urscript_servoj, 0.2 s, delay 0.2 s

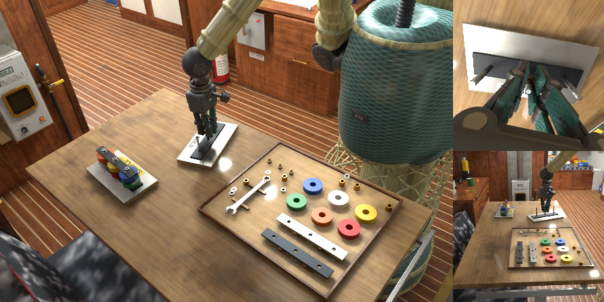R joints 160 -12 -13 120 22 -44 44, 616 -264 917, 1 -1 -100, 93 37 0, 11. Torso joints 453. Camera 1128 587 1653, -43 -63 -64, -78 62 -9
servoj([2.7850, -0.2092, -0.2329, 2.0905, 0.3897, -0.7726, 0.7607])
rq_move(230)
set_torso([0.453])

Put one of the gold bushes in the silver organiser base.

servoj([2.7726, -0.2049, -0.2299, 2.0958, 0.3935, -0.7534, 0.7577])
rq_move(238)
